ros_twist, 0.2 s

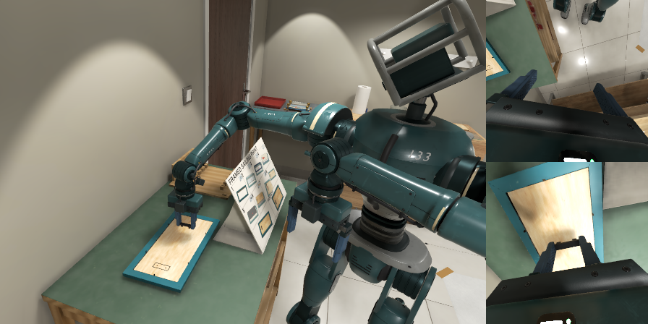R 382 -500 76, 1 1 -100, -51 86 1, 45. L 350 -31 310, 0 0 -100, 0 100 0, 110. Base. Camera 818 204 744, -63 -63 -45, -73 68 6

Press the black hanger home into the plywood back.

right_twist: {linear: {x: 0.196, y: 0.096, z: -0.013}, angular: {x: 0.00, y: 0.00, z: 0.00}}
right_gripper: {position: 0.035}
left_twist: {linear: {x: 0.000, y: 0.000, z: 0.000}, angular: {x: 0.00, y: 0.00, z: 0.00}}
left_gripper: {position: 0.110}
cmd_vel: {linear: {x: 0.000, y: 0.000}, angular: {z: 0.00}}
